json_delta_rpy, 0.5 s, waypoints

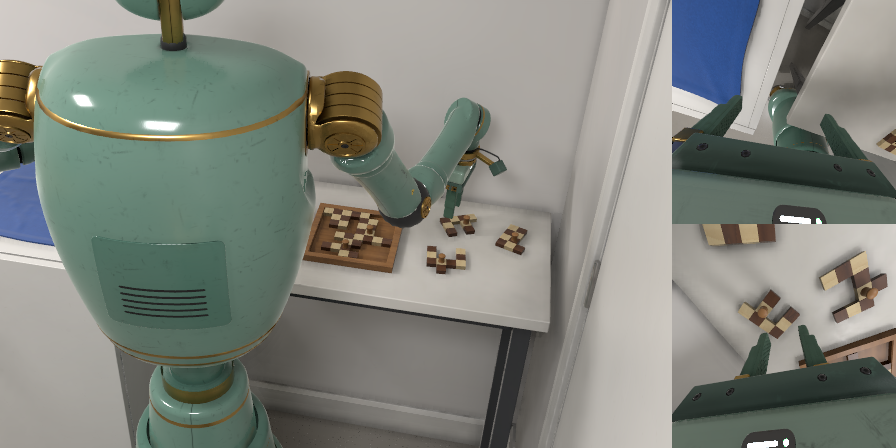R 453 -473 60, 0 4 -100, -93 36 1, 40. L 366 185 73, 0 0 -100, 0 -100 0, 110. Base. Camera -1075 -247 1119, 81 1 -59, 3 -100 3

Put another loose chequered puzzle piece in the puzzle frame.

{"right": {"position": {"x": 8.5, "y": -36.7, "z": 1.7}, "rotation": {"roll": -1.8, "pitch": -0.4, "yaw": -8.6}}, "left": {"position": {"x": 0.1, "y": 0.3, "z": -0.1}}}
